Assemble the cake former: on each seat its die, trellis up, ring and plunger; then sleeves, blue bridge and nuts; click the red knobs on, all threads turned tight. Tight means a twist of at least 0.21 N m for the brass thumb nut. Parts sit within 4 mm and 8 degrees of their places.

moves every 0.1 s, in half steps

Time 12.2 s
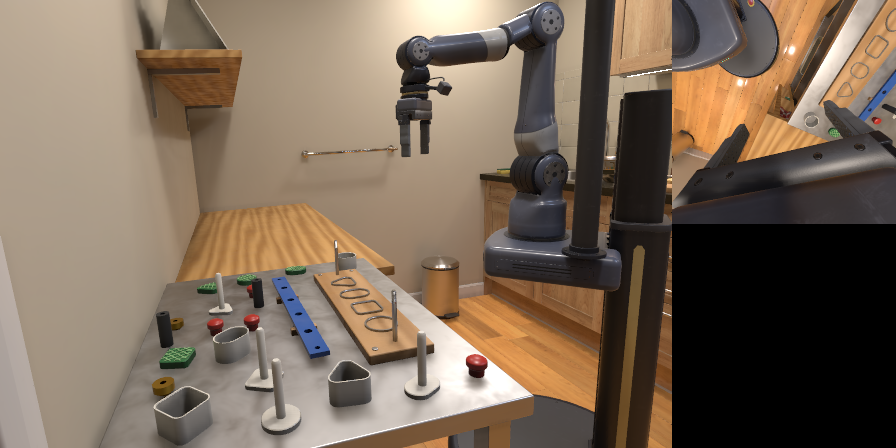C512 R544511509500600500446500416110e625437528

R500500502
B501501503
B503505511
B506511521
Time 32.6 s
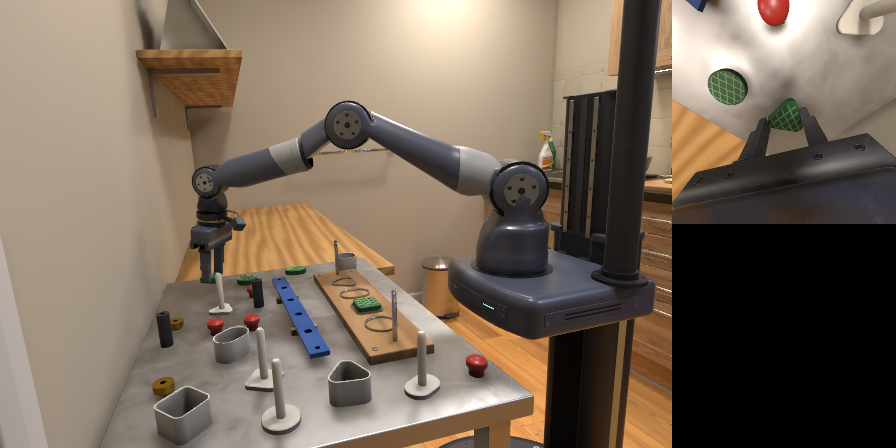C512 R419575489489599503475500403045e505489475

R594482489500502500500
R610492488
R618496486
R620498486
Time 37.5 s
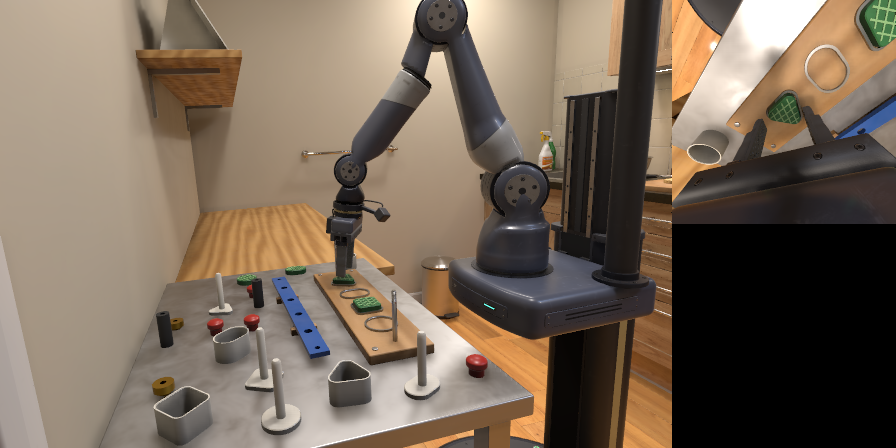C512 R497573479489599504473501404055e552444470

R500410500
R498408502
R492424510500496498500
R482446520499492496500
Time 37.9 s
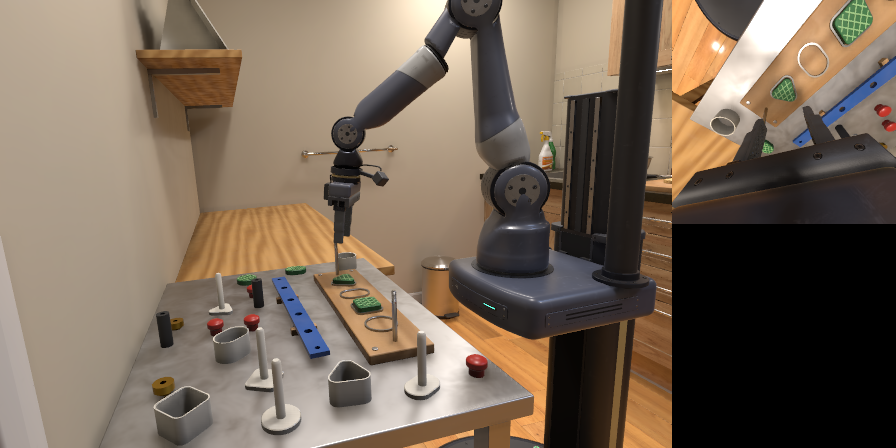C512 R496553480489599503474500403055e566439468

R464488541499488494500
R447524559499482494500
R437548569499478494500
R434556572499476494500
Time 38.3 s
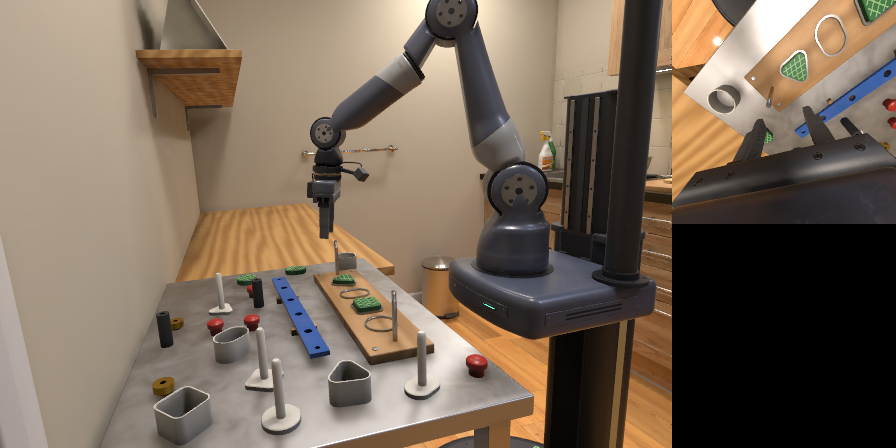C512 R488554489493600501484500401055e553444474

R432560574501476494500
R433560576501476494500
R436558573501476494500
R443552566501480496500
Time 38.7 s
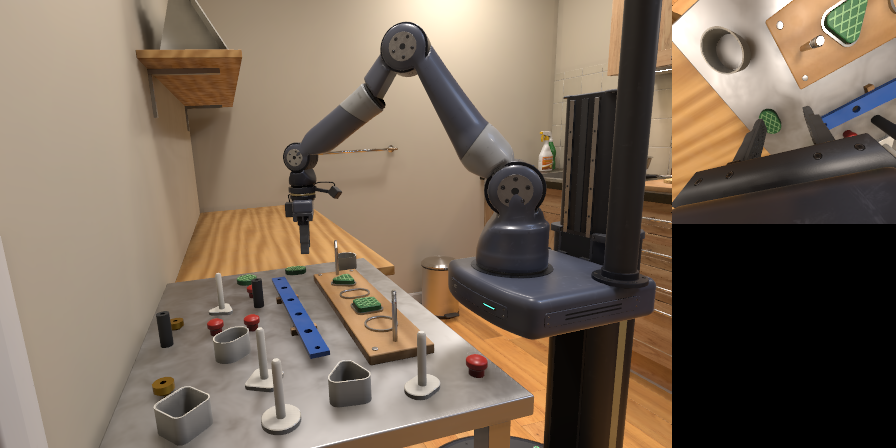C512 R472568507499600499505499400055e534456484

R457540548502484498500
R472524531502490500500
R489510515502496500500
R497502505
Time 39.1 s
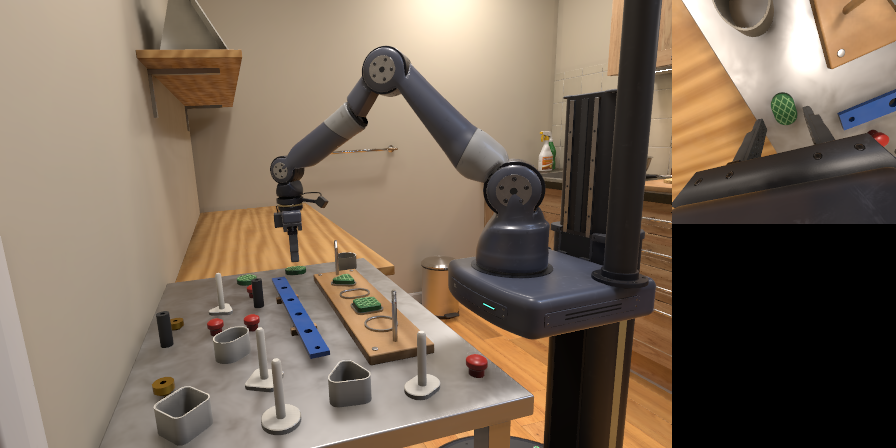C512 R465574515501600500513500401055e526464489

hold
hold
hold
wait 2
R503498497
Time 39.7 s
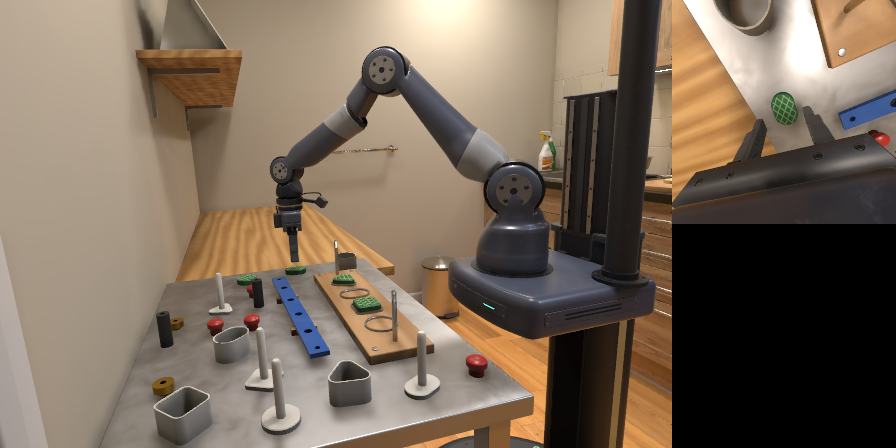C512 R465574515501600500513500401055e526464489

hold
R502498500
hold
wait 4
R502510500500498500500
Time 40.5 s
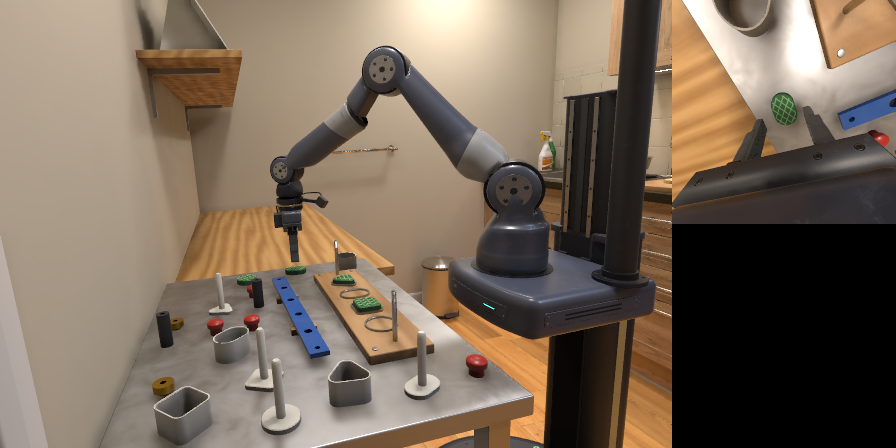C512 R465574515501600500513500401055e526464489

R502522500
R500532500500498500500
R500534500
R500528500
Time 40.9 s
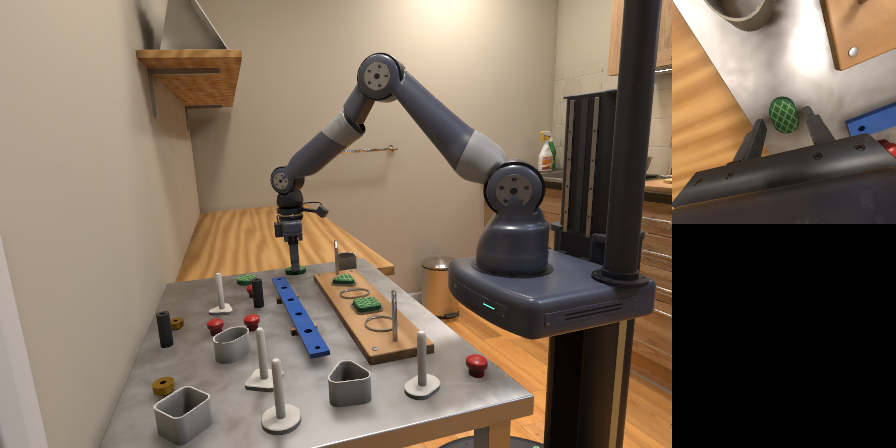C512 R465581515501600500514500401055e524467490

R502516500
R502506500
hold
hold
R502498500500500500460
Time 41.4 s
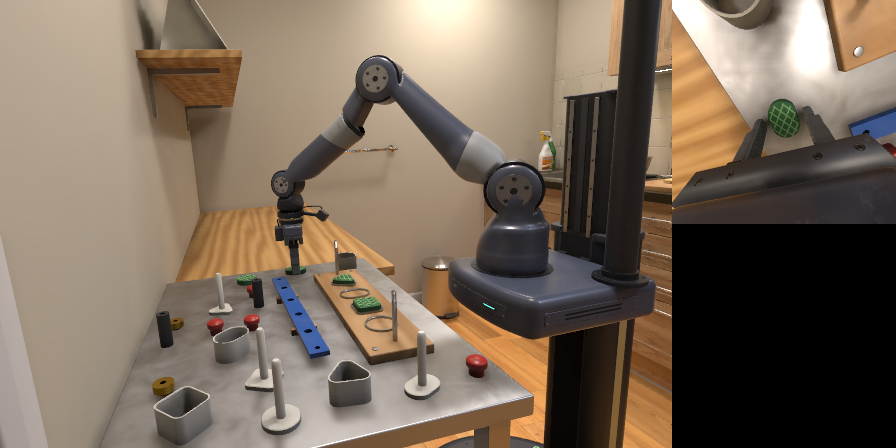C512 R465583515501600500514500401055e523468490

R502498500500500500460
R502498500500500502460
R502498500500500502460
R500500500500500500462
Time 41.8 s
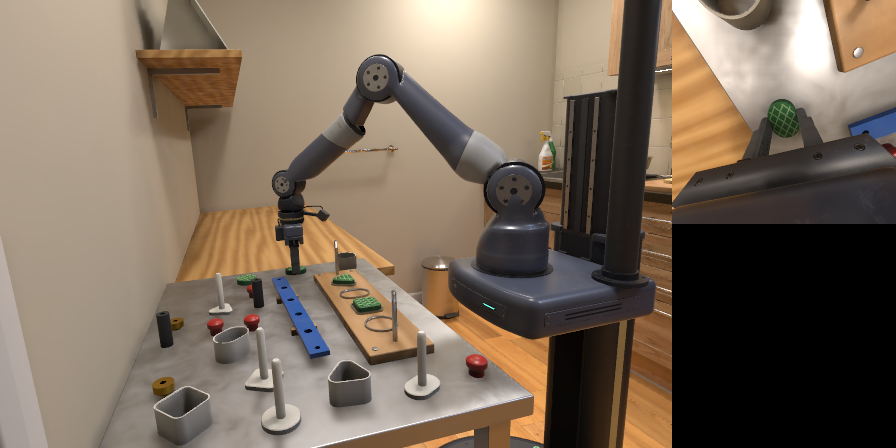C512 R465583515500600500514500401037e523468490

R500500500
hold
hold
R502486500
R503470497
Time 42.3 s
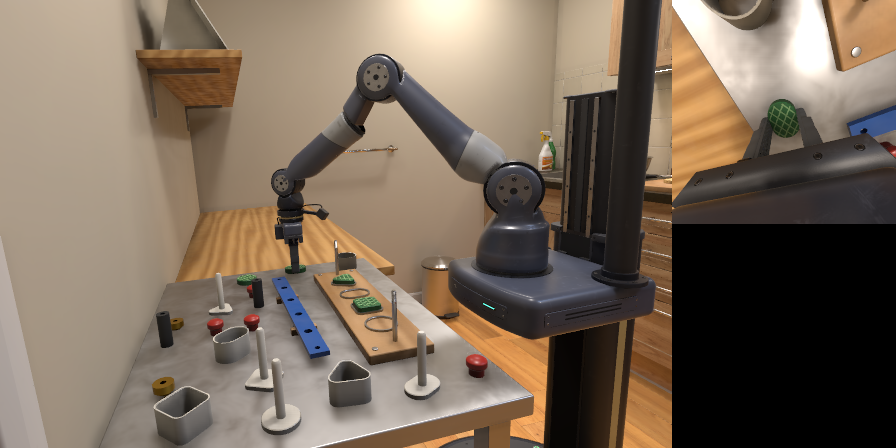C512 R465582515500600500514500401037e523468490

R511458485500498500500
R524454468
R540464442500496500500
R554476420
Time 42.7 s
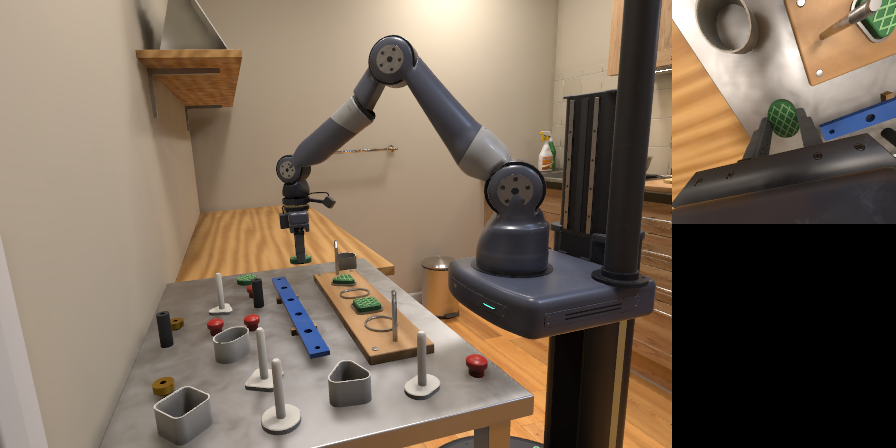C512 R471573505500600500516500401037e529460485

R562488409500496500500
R565494406498494500500
R568494401498494498500
R567494403500494498500
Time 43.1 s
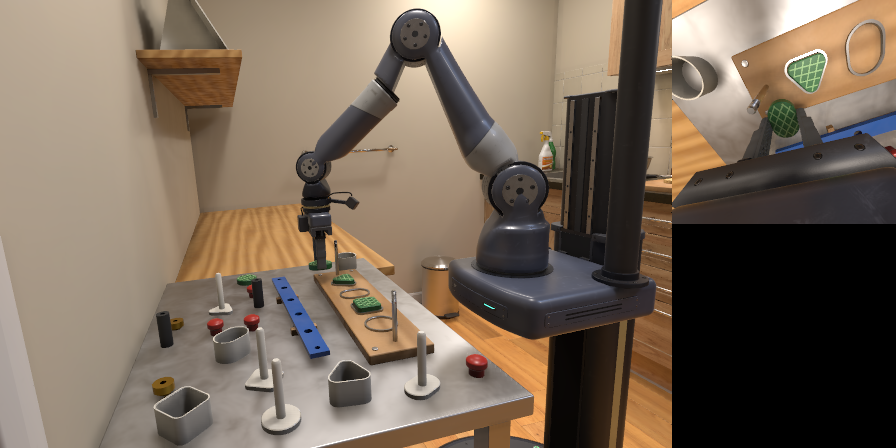C512 R483572487500600500520500402037e539451475

R568494401500494500500
R565496404500494500500
R559500415498496498500
R551504427498496498500
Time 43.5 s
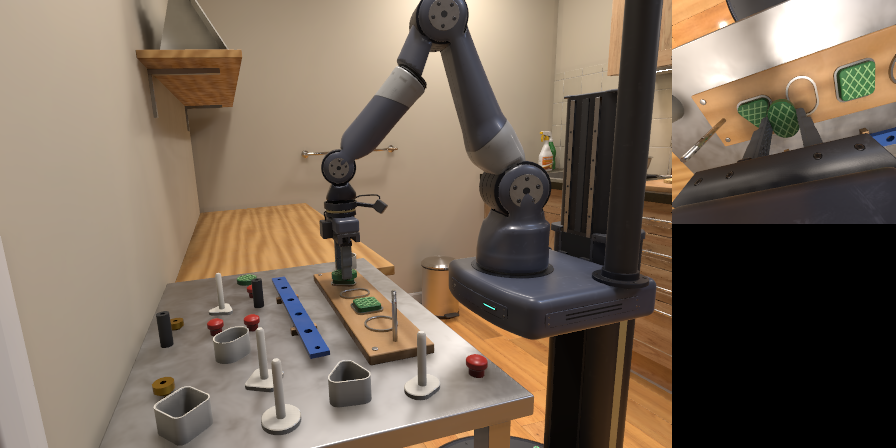C512 R498571464500600501524500403037e548446465

R534508451
R518510471500498500500
R508506488
hold
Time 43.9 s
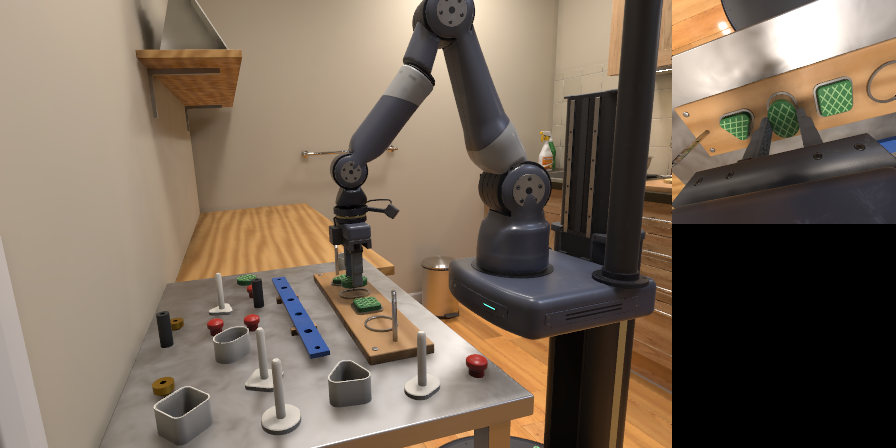C512 R502573459500600501525501403037e549445462

R500500502498500500500
hold
hold
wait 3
R498500500
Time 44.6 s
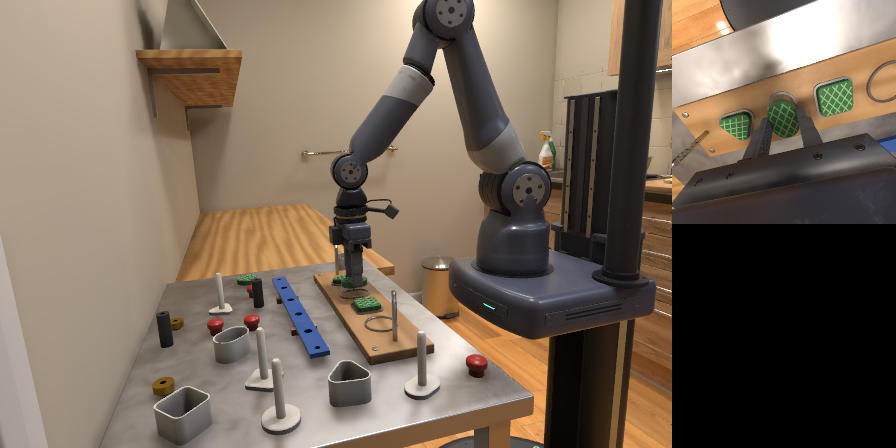C512 R501573459500600500525500403037e549445462

hold
hold
hold
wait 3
R502506502
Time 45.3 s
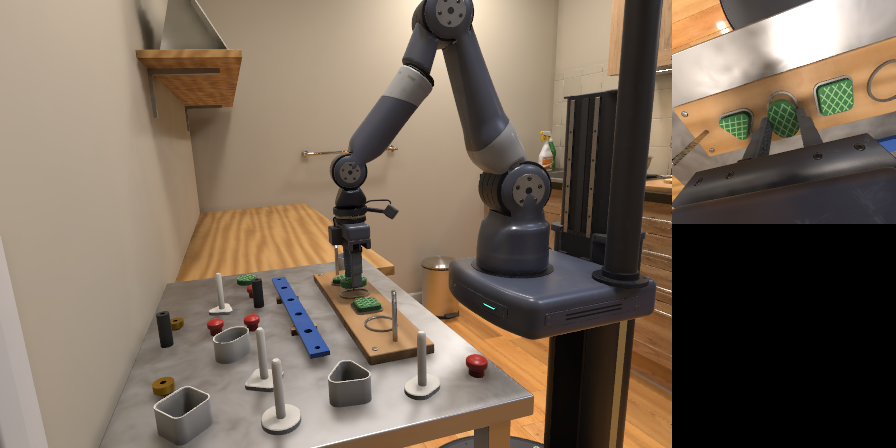C512 R501573459500600500525500403037e549445462

R502514502
R502520502
R500520502
R500514502
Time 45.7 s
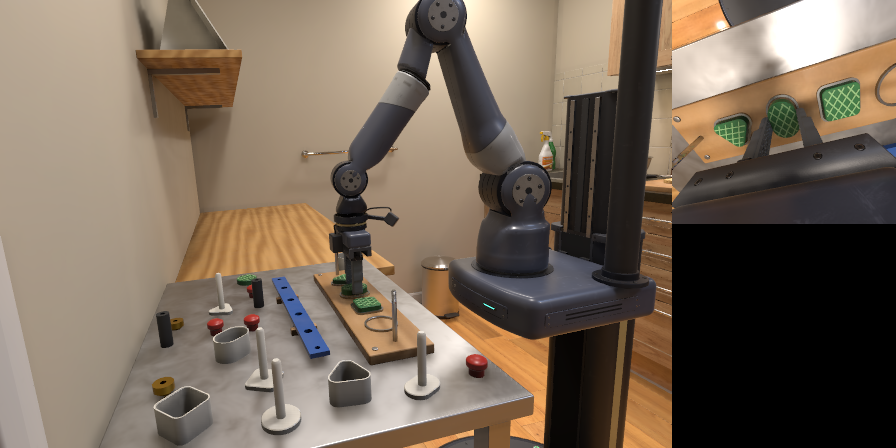C512 R501577459500600500525500403037e546447462

R502510500
hold
hold
R500500502
hold
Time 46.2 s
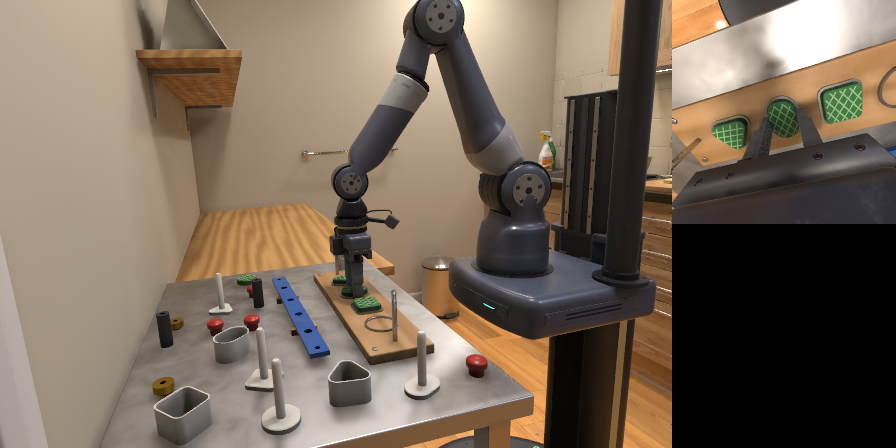C512 R501578459500600500525500403037e545447462

hold
hold
R500500500500500500510
hold
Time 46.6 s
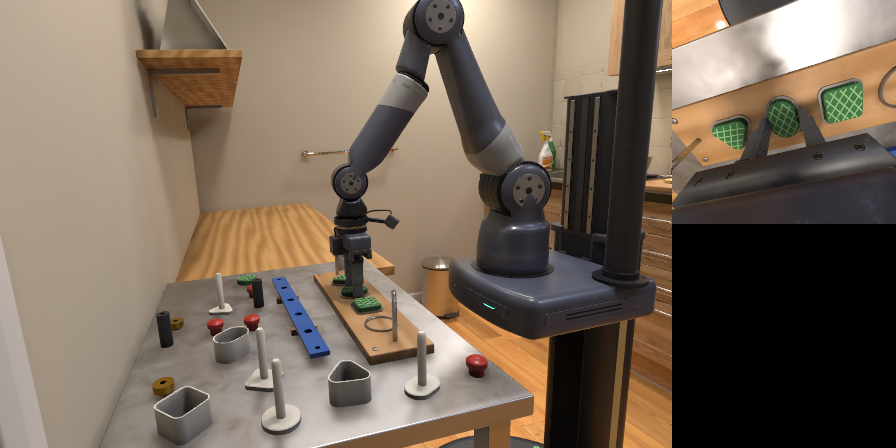C512 R501578459500600500525500403041e544447462

hold
hold
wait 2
R500486502
R500470502
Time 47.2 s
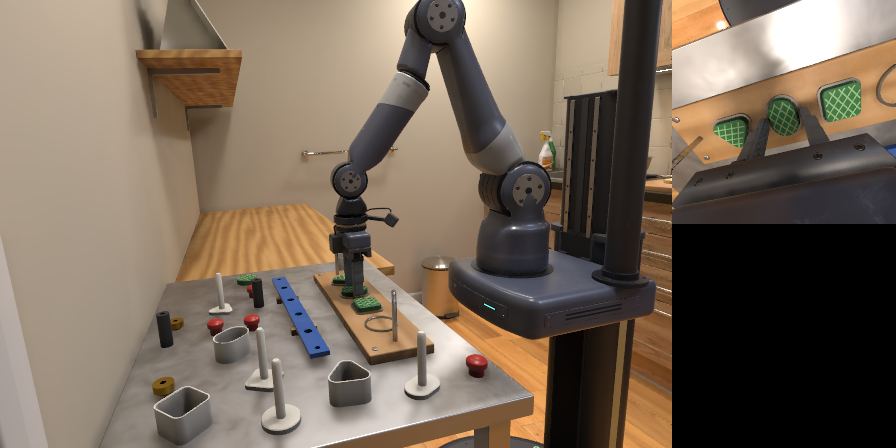C512 R501576459500600500525500403047e545447462

R493454506500502500500
R481448515500504500500
R455462528500508500500
R432482544500512500518
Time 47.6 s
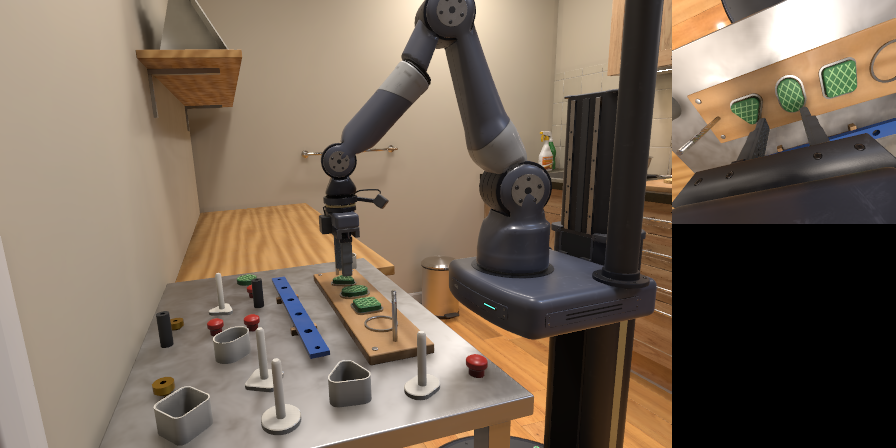C512 R496568462500600500522500402047e550445464

R414500554500514500500
R406508558500516500500
R403512560500518500500
R401512563502518500500
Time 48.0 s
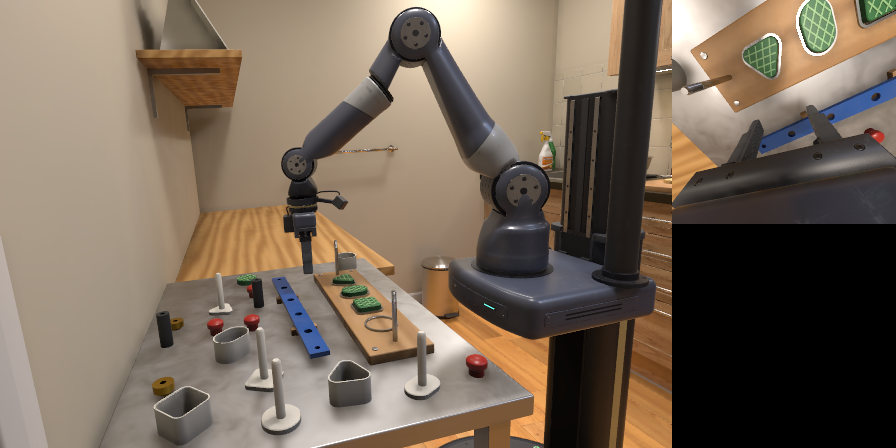C512 R474569476501600500508499400065e537452469

R403512560502516502500
R403512560500518502500
R403512562500518502500
R405512560500516502500
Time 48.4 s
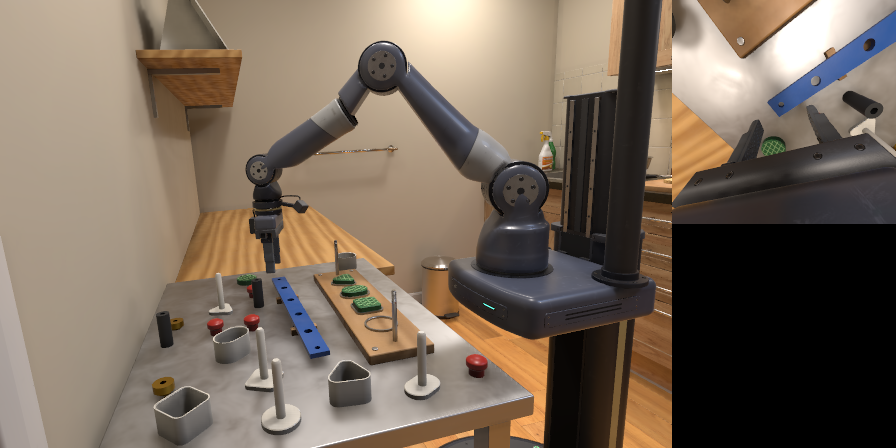C512 R452572490501600500495500400065e522464476

R410510557500516502500
R415510552500516502500
R437508539500512502500
R462504525500506500500
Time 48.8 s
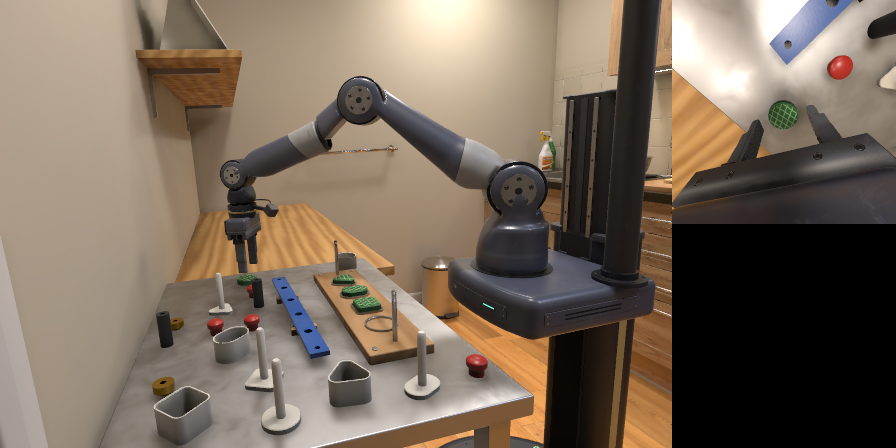C512 R436574500501600500485500401065e511479482

R482500512
hold
R502498500
hold
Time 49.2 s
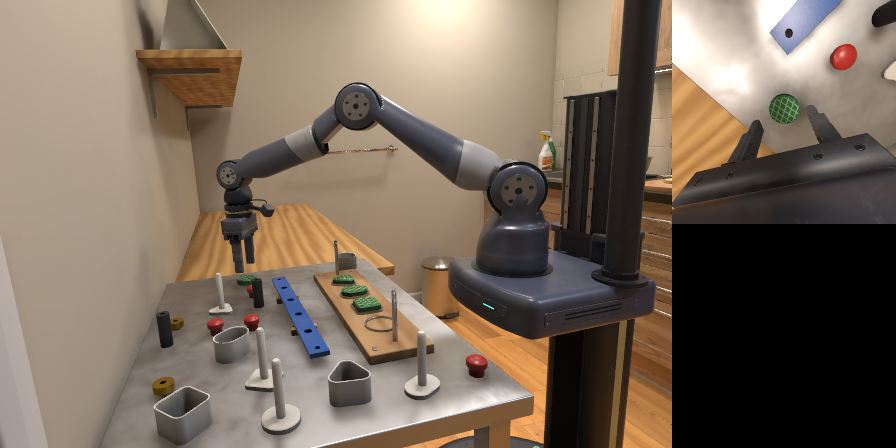C512 R435574501501600500485500401065e510482483

hold
hold
hold
R504496499
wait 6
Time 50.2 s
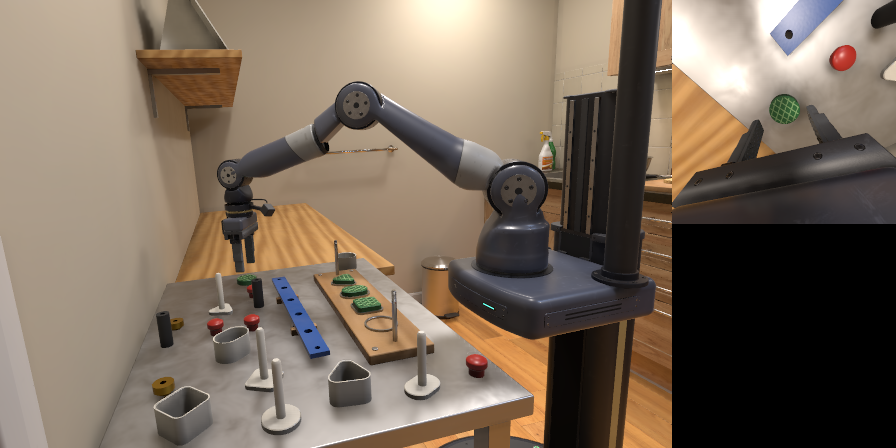C512 R435574501501600500485500401065e510482482

R502508500
R502520500500500502500
R502532500
R500534500
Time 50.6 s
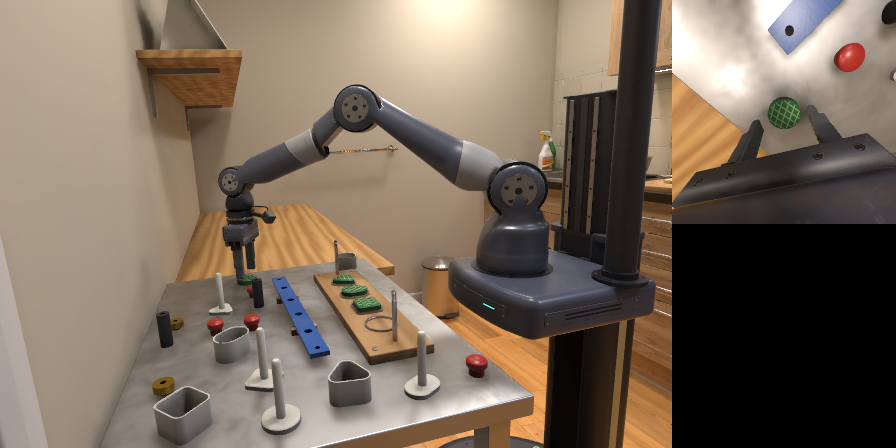C512 R435578501500600500485500401065e509483483

R502528500500502500500
R502516500
hold
R502500500
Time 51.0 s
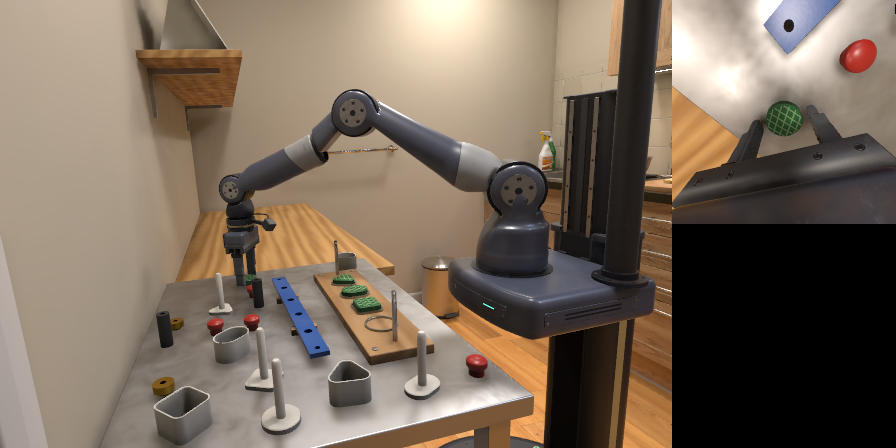C512 R435583501500600500484500401065e508486483

R502498500500500500460
R502498500500500500460
R502498500500500500460
R502498500500500500460
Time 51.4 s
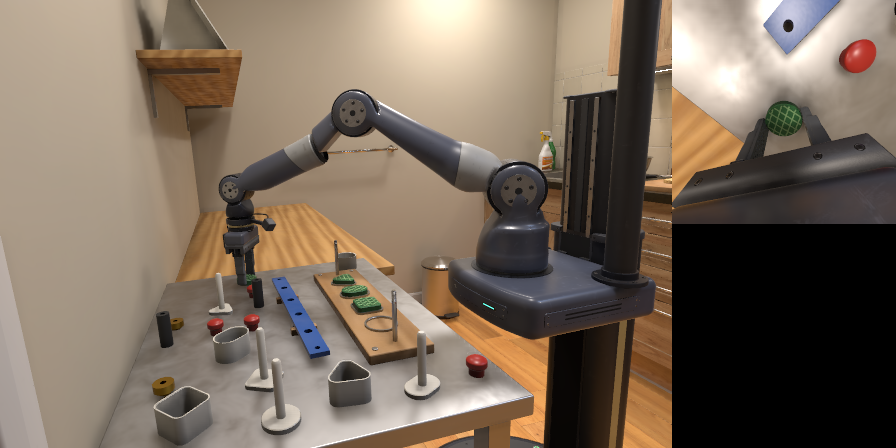C512 R435583501500600500484500401049e508486483

R502498500500500500490
R502498502500500500490
R502498502500500500490
hold
R502498500
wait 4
R502484500
R503468497
